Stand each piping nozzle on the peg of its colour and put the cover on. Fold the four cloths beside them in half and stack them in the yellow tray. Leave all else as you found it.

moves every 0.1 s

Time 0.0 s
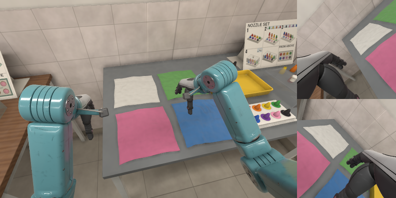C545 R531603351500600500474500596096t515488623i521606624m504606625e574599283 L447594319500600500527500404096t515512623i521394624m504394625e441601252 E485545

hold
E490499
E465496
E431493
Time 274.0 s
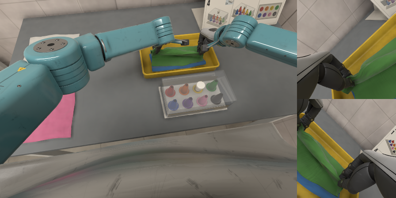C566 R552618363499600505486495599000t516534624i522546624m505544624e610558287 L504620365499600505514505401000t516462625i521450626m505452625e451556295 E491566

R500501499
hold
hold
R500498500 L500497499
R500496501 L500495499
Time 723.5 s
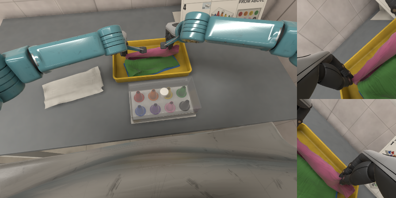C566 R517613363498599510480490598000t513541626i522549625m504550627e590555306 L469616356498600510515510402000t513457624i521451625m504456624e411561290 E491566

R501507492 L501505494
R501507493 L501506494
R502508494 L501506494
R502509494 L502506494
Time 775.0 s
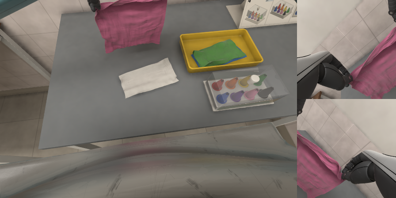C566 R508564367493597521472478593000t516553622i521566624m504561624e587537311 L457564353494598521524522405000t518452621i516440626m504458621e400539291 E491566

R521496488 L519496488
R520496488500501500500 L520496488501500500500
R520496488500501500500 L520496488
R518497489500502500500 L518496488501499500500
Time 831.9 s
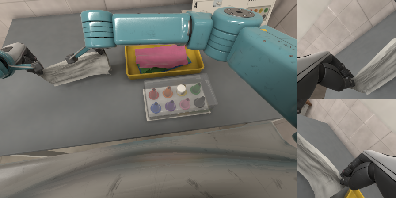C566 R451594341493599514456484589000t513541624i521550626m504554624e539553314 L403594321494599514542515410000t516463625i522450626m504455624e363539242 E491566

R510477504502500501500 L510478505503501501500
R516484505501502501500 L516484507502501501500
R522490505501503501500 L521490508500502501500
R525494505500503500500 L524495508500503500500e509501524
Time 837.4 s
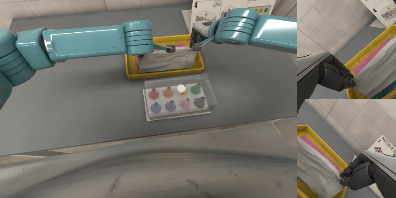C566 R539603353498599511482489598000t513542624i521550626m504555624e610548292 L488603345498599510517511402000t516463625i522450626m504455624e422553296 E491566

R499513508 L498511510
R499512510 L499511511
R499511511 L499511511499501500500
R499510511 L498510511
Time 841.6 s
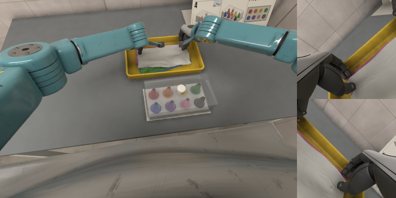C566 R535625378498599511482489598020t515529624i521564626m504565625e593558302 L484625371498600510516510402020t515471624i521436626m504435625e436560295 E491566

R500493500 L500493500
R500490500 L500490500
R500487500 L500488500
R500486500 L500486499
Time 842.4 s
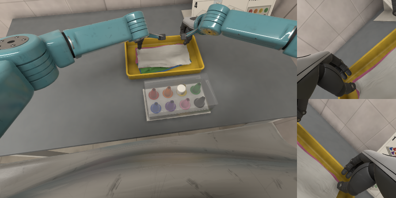C566 R536616377498599511482489598020t515529624i521564626m504565625e596554302 L484616370498600510516510402020t515471624i521436626m504435625e432556296 E491566

R500486499 L501486498e496491503
R500488498 L500488498e497493502
R500490498 L500490498e497495501
R500492499 L500492499e498496501
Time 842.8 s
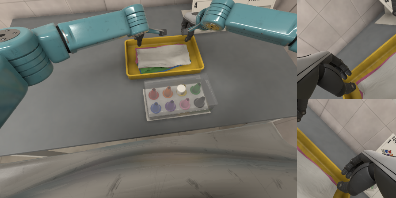C566 R536611377498599511482489598020t515529624i521564626m504565625e597552302 L484611370498600510516510402020t515471624i521436626m504435625e430553297 E491566

R500495499 L500495500
R500497500 L500497500
hold
hold
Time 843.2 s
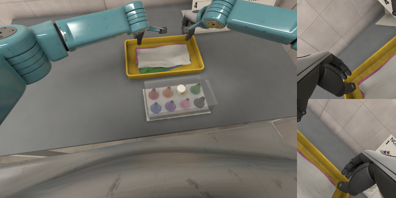C566 R536609377498599511482489598020t515529624i521564626m504565625e597551302 L484609369498600510516510402020t515471624i521436626m504435625e430552297 E491566

hold
R500495498t500495500i500506500m500505500 L501494497501500500500t500506500i500495500m500495500
R501490495t500489500i500511500m500511500 L501486493t500511500i500489500m500489500
R501484492501500500500t500484500i500516500m500515500 L501477489502500500500t500516500i500484500m500484500
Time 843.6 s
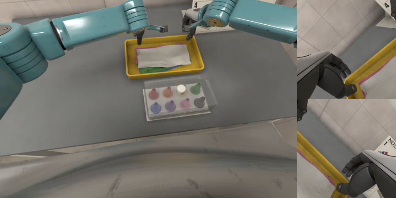C566 R536606375498599511482489598034t515523624i521571626m504572625e598551302 L484605367498599511516511402034t515478624i521428626m504428625e429551297 E491566

R501480490502500500500t500482500i500517500m500517500 L501473487502500500500t500518500i500482500m500482500
R503478489t500482500i500518500m500518500 L496473485502499501500t500519500i500482499m500482500
R504479489501500501500t500481500i500518500m500518500 L490476483t500519500i500482499m500482500e481487500
R507481488501500501500t500482500i500515500m500518500 L483481482501500500500t500518499i500484499m500482500e475489498
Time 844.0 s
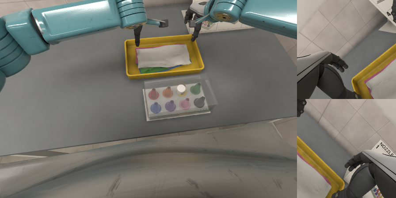C566 R537598371497599513482487598073t515503625i521591626m504591626e603548299 L483595362498599514517514402074t515498625i521408625m504408625e422547298 E491566

R509482487501500500500t500484498i500514498m500515499 L477487482501499500500t500515499i500488500m500485500e471493495
R513485487501501500500 L474490482i500493500
R516488487501502500500 L473492483500499501500i500496499
R518491487501502500500i500503499m500502500 L473493483501499501500t500502500
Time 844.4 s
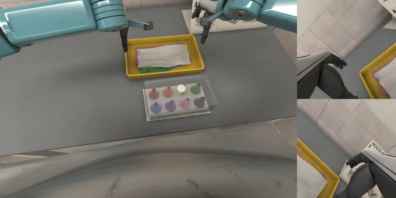C566 R543591365497599515484484597096t515488623i521603625m504606625e609544294 L471589353497599516518516403096t515512623i521397625m504394625e410544295 E491566

R518491487501502500500 L473493483
R519492487 L473493483500499500500
R519492487501501500500 L473492483500499500500e474493487
R519491487501502500500 L474492483
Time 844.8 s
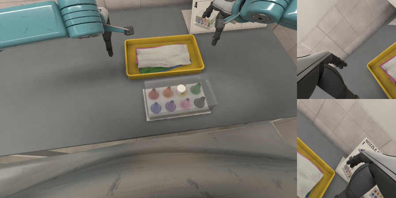C566 R551587360498598517486483598096t515488623i521606624m504607625e616541287 L459586346497599517519517403096t515513623i521399626m504394625e397543289 E491566

R518491487 L474492483500499500500
R518492487500501500500 L473492483501499500500
R518492487501501500500 L473492483
R519491487501502500500 L473492483500499501500
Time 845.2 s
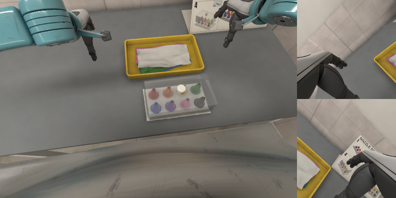C566 R559584354498598519488481598096t515488623i521606624m504607625e621538278 L448583338497598518520518404096t515512623i521399626m504394625e386541281 E491566

R519491487 L473493483500499501500e477492479
R519491487500502500500 L473493483501499500500e478491477
R518491488501502500500 L474492483501499500500
R516492489 L476493484
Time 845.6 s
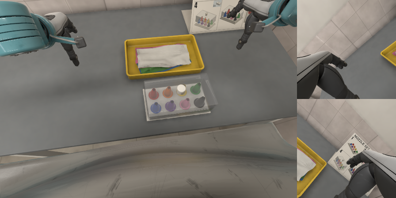C566 R567580349498598520491480598096t515488623i521606624m504607625e626534269 L436579331496598519522520404096t515512623i521399626m504394625e376538271 E491566

R514494490500501500500 L479494487
R511496493500501500500 L484496490500499500500
R508497495 L489497493
R504498497 L495499497
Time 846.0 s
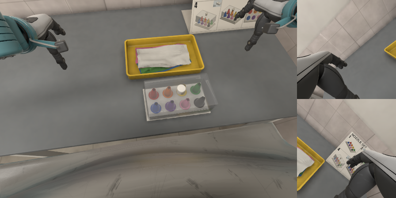C566 R571578346498598520492480598096t515488623i521606624m504607625e628531263 L430578327496598520522520405096t515512623i521399626m504394625e371537263 E491566

hold
L500500500
hold
hold
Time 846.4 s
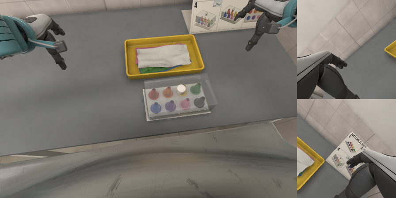C566 R571578346498598520492480598096t515488623i521606624m504607625e628531262 L430578327496598519522520405096t515512623i521399626m504394625e371537263 E491566

hold
hold
hold
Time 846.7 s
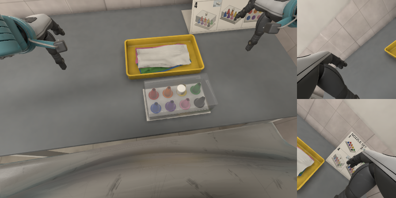C566 R571578346498598520492480598096t515488623i521606624m504607625e628531262 L430578327496598519522520405096t515512623i521399626m504394625e371537263 E491566

hold
hold
hold
hold
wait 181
done
